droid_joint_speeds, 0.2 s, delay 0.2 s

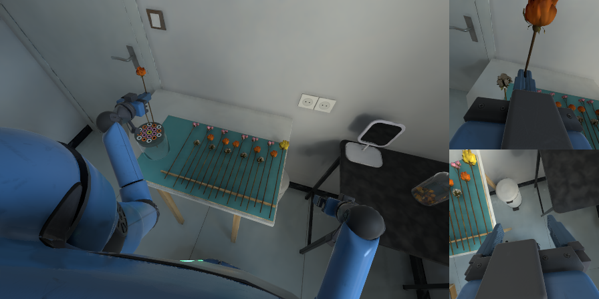R joints 1 -9 134 0 -93 0, 459 -220 179, 53 0 -85, 0 -100 0, 94. L joints 48 17 101 47 -59 -43, 588 571 301, 95 12 -27, 12 -99 -1, 4. Torso joints 737. Base. Head 22 54. Camera 98 27 833, 54 22 -81, 37 -93 0

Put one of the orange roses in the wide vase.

[0.00, 0.00, 0.00, 0.00, 0.00, 0.00, 0.00, 0.04, -0.12, -0.21, 0.19, 0.14, -0.32, 1.00, 0.000, 0.000, 0.000, 0.00, 0.00, 0.00]
